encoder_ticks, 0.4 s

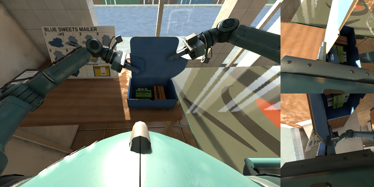R joints 96 53 -92 86 147 -63 111, 516 -138 201, 2 86 -50, -100 1 -1, 2. L joints 67 34 -60 86 114 -63 -52, 516 17 134, -2 -86 -51, -100 2 0, 8. Torso joints 269. Base. Head 0 49. Camera 107 0 414, 66 0 -75, 0 -100 0
3143,2651,1005,3027,3719,1330,3313,2,2812,2436,1364,3032,3344,1327,1461,8,269,0,0,2048,2047,2603

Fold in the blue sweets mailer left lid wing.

3143,2651,1006,3026,3720,1327,3317,25,2804,2438,1363,3035,3337,1340,1467,0,269,0,0,2048,2047,2603
